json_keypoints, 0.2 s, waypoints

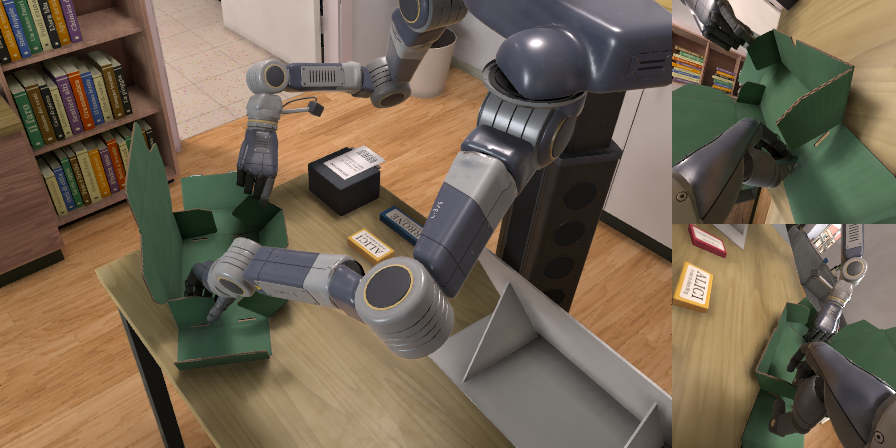R 424 -159 85, 20 -2 -98, 11 99 0, 27, tips 15 17 108, 16 75 107, 7 44 74, -10 40 66, -21 39 59. L 539 84 31, 41 4 -91, 1 100 5, 0, tips 16 -40 124, 20 -54 125, 5 -54 125, -12 -52 122, -28 -51 109. Base. Camera 447 888 903, -12 -75 -65, -98 17 -1
{"right": {"points": [400.5, -157.3, 202.5, 421.4, -182.9, 84.8, 426.5, -136.0, 84.9], "thumb": [15.5, 17.3, 107.5], "index": [16.3, 75.5, 106.8], "middle": [6.6, 43.5, 73.9], "ring": [-10.3, 39.8, 65.7], "little": [-21.4, 38.7, 59.3]}, "left": {"points": [490.0, 78.5, 140.8, 539.2, 93.5, 31.9, 539.0, 73.5, 30.9], "thumb": [16.0, -40.2, 124.0], "index": [20.3, -53.9, 125.5], "middle": [4.5, -54.0, 124.9], "ring": [-12.1, -52.2, 121.6], "little": [-27.8, -51.3, 108.8]}, "base": [0.0, 0.0, 0.000]}

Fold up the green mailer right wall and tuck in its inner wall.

{"right": {"points": [399.2, -162.0, 182.4, 420.7, -188.3, 64.8, 425.6, -140.4, 64.9], "thumb": [16.3, 16.8, 106.5], "index": [16.3, 76.6, 107.8], "middle": [6.3, 43.6, 74.8], "ring": [-9.5, 39.8, 65.9], "little": [-21.3, 39.0, 60.2]}, "left": {"points": [490.0, 79.5, 137.7, 538.9, 94.9, 28.7, 538.8, 74.7, 27.7], "thumb": [17.0, -51.2, 120.0], "index": [20.0, -47.0, 123.0], "middle": [4.6, -52.4, 124.3], "ring": [-12.1, -50.2, 120.6], "little": [-27.7, -51.0, 108.7]}, "base": [0.0, 0.1, 0.000]}
